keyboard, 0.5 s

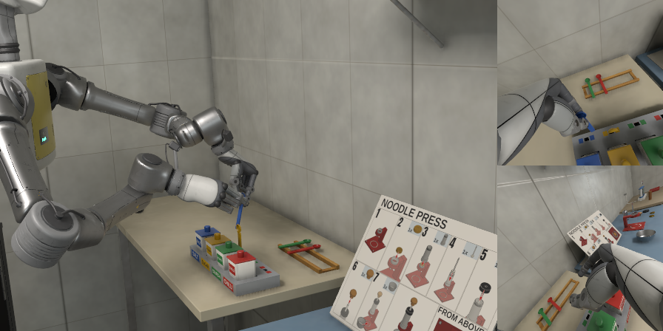R -54 408 1491, 60 53 60, 70 1 -71, 24, tips 14 23 134, 16 79 135, 7 47 79, -11 43 71. L -44 457 1661, -12 94 -33, -81 -28 -52, 0, tips 17 -41 134, 18 -58 136, 7 -49 68, -11 -47 60. Base. Camera 612, -1 21 98, 100 6 0

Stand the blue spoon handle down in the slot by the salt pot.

R> a1 f1 x1 ring 0 0 1 L> a33 f28 w10 i10 e5 l12
